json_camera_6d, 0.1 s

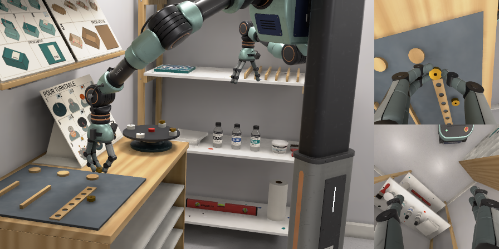R 276 -211 2346, -3 97 25, -82 12 -56, 126, tips 0 -75 146, 12 74 147, -12 74 147. L -273 135 1589, -4 97 25, 87 15 -47, 15, tips 0 16 145, 12 -14 146, -12 -17 147. Base. Camera 595, 3 -97 -25
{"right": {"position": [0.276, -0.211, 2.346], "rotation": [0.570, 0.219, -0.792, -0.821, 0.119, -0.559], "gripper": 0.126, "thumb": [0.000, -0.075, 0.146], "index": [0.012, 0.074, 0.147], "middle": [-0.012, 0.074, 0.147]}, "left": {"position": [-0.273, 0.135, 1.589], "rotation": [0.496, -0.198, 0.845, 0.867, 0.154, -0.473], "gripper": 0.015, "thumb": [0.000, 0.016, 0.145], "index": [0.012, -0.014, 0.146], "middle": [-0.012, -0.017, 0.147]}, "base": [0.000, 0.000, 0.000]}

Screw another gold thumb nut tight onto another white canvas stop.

{"right": {"position": [0.276, -0.211, 2.346], "rotation": [0.570, 0.218, -0.792, -0.821, 0.117, -0.559], "gripper": 0.126, "thumb": [0.000, -0.075, 0.146], "index": [0.012, 0.074, 0.147], "middle": [-0.012, 0.074, 0.147]}, "left": {"position": [-0.261, 0.114, 1.634], "rotation": [0.339, -0.224, 0.914, 0.940, 0.112, -0.321], "gripper": 0.000, "thumb": [0.000, -0.008, 0.133], "index": [0.012, 0.005, 0.138], "middle": [-0.012, 0.002, 0.138]}, "base": [0.000, 0.000, 0.000]}
